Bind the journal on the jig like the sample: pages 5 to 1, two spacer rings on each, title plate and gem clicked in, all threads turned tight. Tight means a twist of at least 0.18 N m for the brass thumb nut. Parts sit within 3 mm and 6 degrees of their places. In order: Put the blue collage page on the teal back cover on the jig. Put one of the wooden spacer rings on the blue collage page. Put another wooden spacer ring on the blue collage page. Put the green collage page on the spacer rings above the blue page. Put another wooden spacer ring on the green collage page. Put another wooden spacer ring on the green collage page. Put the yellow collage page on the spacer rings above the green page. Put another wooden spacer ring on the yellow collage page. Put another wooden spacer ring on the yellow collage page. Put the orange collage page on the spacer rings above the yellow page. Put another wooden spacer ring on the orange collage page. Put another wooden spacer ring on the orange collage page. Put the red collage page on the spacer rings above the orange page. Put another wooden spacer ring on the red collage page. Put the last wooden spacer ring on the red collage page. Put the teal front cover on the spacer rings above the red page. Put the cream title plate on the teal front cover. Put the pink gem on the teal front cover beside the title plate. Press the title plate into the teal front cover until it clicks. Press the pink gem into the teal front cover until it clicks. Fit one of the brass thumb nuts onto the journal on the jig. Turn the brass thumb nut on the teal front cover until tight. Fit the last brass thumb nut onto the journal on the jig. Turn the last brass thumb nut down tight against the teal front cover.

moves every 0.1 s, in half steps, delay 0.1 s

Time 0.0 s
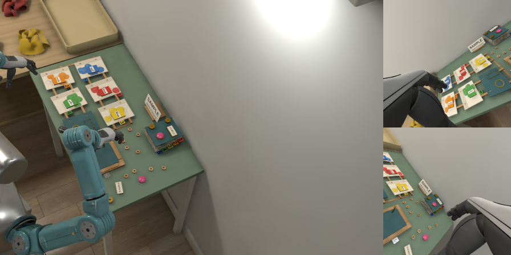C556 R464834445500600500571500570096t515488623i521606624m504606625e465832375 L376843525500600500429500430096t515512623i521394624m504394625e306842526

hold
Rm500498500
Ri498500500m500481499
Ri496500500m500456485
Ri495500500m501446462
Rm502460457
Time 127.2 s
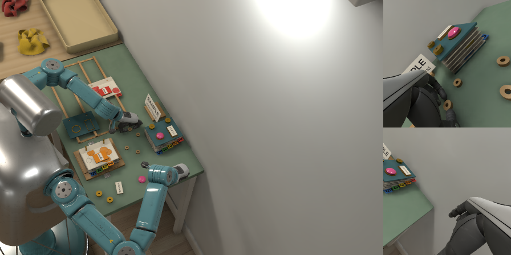C556 R532874437500600500577500564072t515488623i516606624m506544574e493845354 L481919523500600500409500458013t517473606i517433607m506457574e397862551

Lt501497500i500502501
Lt500495500i500504501
Li500504501
Lt500497500i500505500
Li501505500
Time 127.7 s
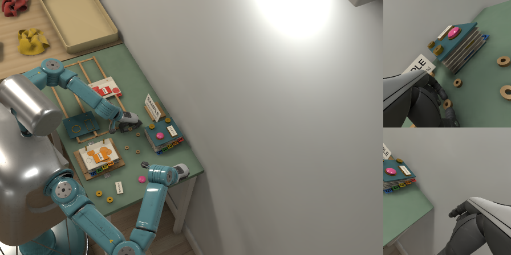C556 R532874437500600500577500564072t515488623i516606624m506544574e493845354 L482919523500600500409500458008t517469606i518436607m506457574e397862551

Li501505500
Lt500502500i500501500
Lm500500498
Lt501498499i500501500m500500497
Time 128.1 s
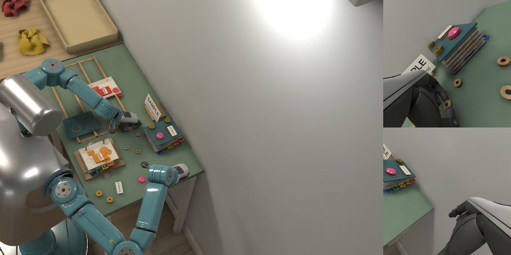C556 R532874437500600500577500564072t515488623i516606624m506544574e493845354 L482919523500600500409500458006t517469607i518439608m506457574e397862551

L498500500m500500497
Lm500500497e500492502
Li500502500
L500500500
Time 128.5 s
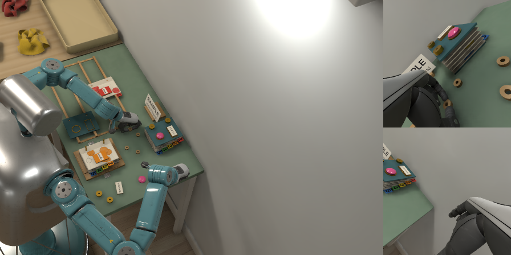C556 R532874437500600500577500564072t515488623i516606624m506544574e493845354 L481919523500600500409500458005t518468606i518439608m506457571e397861551

hold
L500500500i500502499
hold
L500494500
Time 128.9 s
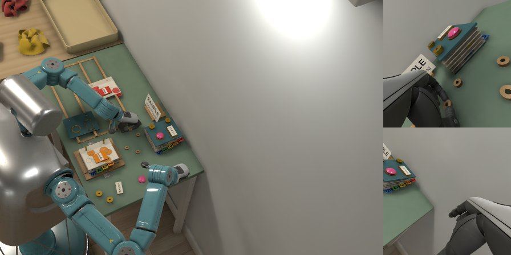C556 R532874437500600500577500564072t515488623i516606624m506544574e493845354 L481919523500600500409500458005t518468606i518439608m506457569e397861552

L500486500
L495472493500502500500
L484458482500506500500
L470446468500512500500
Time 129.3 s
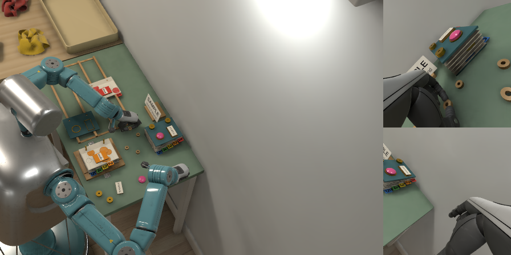C556 R532874438500600500577500564072t515488623i516606624m506544574e493845354 L481916522500600500409500458005t518468606i518439608m506457569e397859552

L455440454500518500500
L449438445500520500500e484462516
L443440440500522500500e486460514
L441444438500524502500
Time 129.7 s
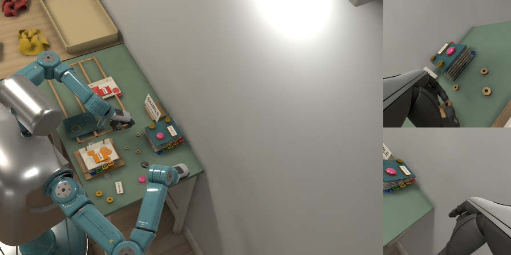C556 R532874438500600500577500564072t515488623i516606624m506544574e493845354 L473904513501600500405501469005t518468606i518439608m506457569e394853555

L441448438500524502500
L445456441500522502500
L452468448500518502500
L464488463500514502500
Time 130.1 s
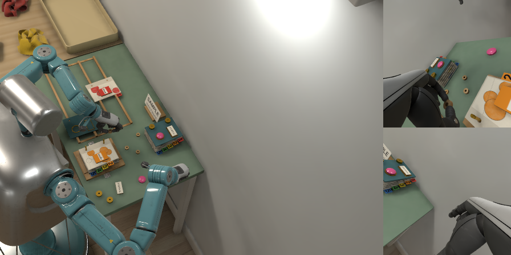C556 R532874437500600500577500564072t515488623i516606624m506544574e493845354 L460893501501600501401501485005t518468606i518439608m506457569e392847557

L482508480
L495516493498502500500
Le498500500
hold
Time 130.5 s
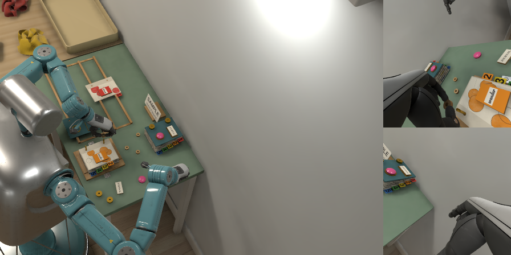C556 R532874437500600500577500564072t515488623i516606624m506544574e493845354 L456893495500600500400500492005t518468606i518439608m506457569e393847556

hold
hold
hold
hold
hold
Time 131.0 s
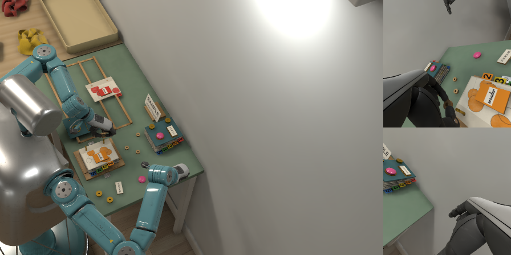C556 R532874437500600500577500564072t515488623i516606624m506544574e493845354 L456893495500600500400500491005t518468606i518439608m506457569e392847556

L500500502
hold
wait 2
L500510500
L500518500
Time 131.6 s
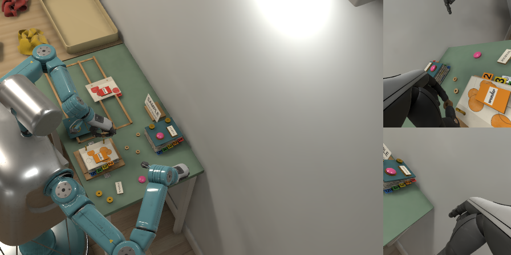C556 R532874437500600500577500564072t515488623i516606624m506544574e493845354 L456893496500600500400500492005t518468606i518439608m506457569e392847557

L500522498
L500520498
L500516500
L500512500
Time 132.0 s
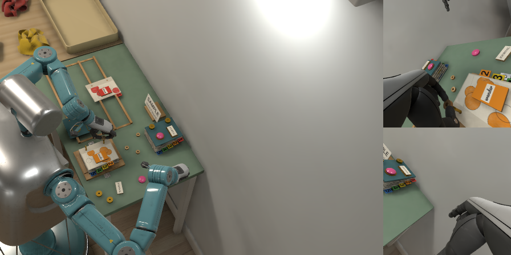C556 R532874437500600500577500564072t515488623i516606624m506544574e493845354 L456898495500600500400500491005t518468606i518439608m506457569e392849556

L500512500
L500510500
L500506500
hold
